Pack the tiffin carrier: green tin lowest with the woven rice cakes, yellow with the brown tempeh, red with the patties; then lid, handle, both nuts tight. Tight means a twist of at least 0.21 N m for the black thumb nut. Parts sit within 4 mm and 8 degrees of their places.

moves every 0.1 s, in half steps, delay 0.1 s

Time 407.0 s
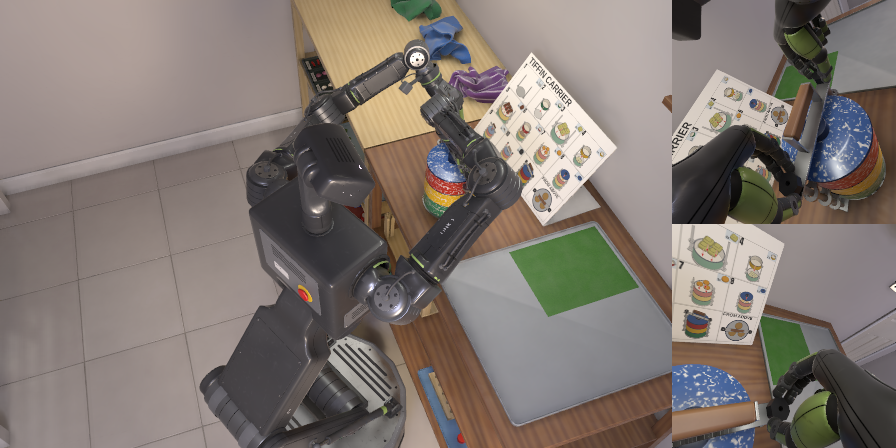C553 R581812528500600500592500462022t515529624i524565625m506567625r490540563l479540557e578751463 L570813569500600500414500551020t515471624i523435625m506437625r490458556l478459551e486801571

R500498496501396502500 Lt499493498
R500500496500390500500 Lm499504498
R501500497500390500500e555516415 Li500502500
R499500498501390502500m500499500r500500503l500499503 Lt500492498m500505498
R499500498501390502500t500507499i500499500m500497499l500500502e551540417 Lt500490497i500503499
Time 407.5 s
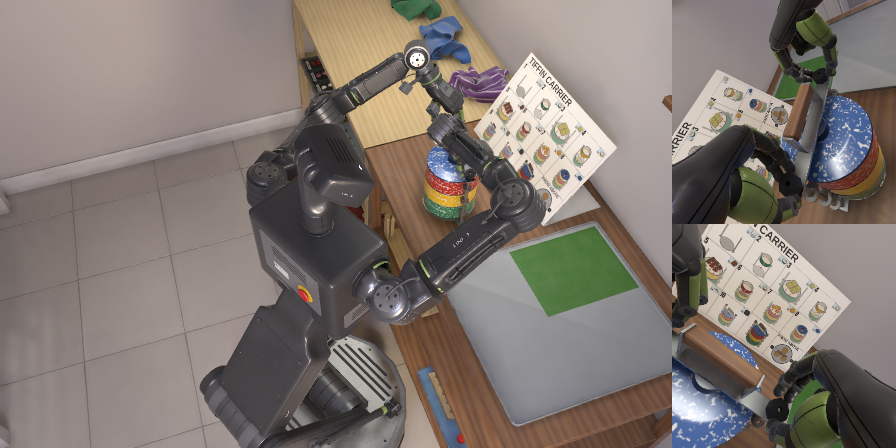C553 R581812528500600500590500543025t515527624i524566625m506568625r490540563l479540557e589751446 L570813568500600500414500551020t515471624i524435625m506437624r490458556l478459551e486801571

R501500497503408501500t501515496i499495499m500493498r500501499l500500499
R501498497502482499500t501523493i499491498m500490497r500500497 Lt500489498i499504499m500506498
R500498500500560500500t501522493m500491497 Lt500489497
R498498501500598500500i499491498m500490496r500500497l501501498e455458572
R498496501500608500500l501501498
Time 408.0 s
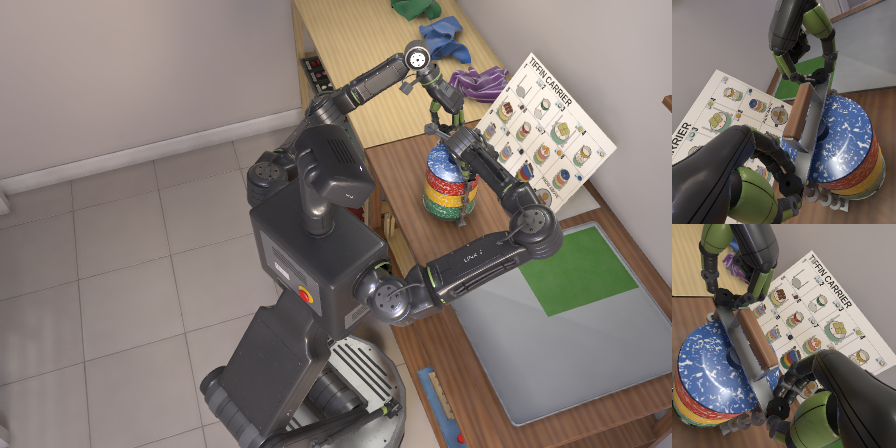C553 R581812528500600500568500573020t516530624i524564625m506565625r490540562l479539557e594755438 L570813568500600500414500551020t515472624i524436625m506437624r490458556l478459551e486801571

R497496499499612498500t501519494i499493498r500500497l501501498
R499496498499612498500t501514495i499494498m500493497r500500498e441490591 Lt499491498
R499496498499612498500t500505498i499498499m500497499r499500500
R497494497497600499500t500499500i500501500m500501500r500500501l500500501
R497496497498528501500t500497500i500503500m500503500
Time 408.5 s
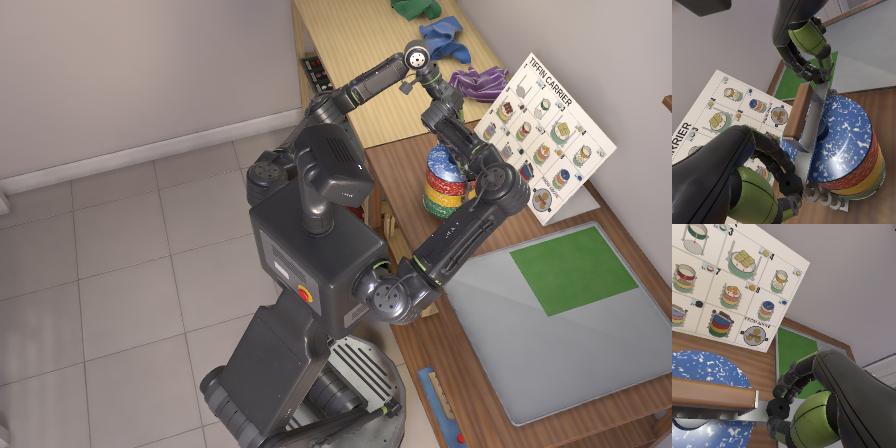C553 R581812528500600501598500480020t516530624i524565625m506566625r490540560l479540554e580750460 L570813568500600500414500551020t515471624i524435625m506437625r490458556l478459551e486801571

R498496496500444500500i500503500r500500501e521488463 Li500503499
R500498496503400501500 Lt499492498
R500500496501390502500t500498500r500500501l500499501 Lm499505498
R501500497500390500500t500498500r500500502l500499502e555514415
R499500498503390501500t500503500i500497500m500496500r500500505l500499504
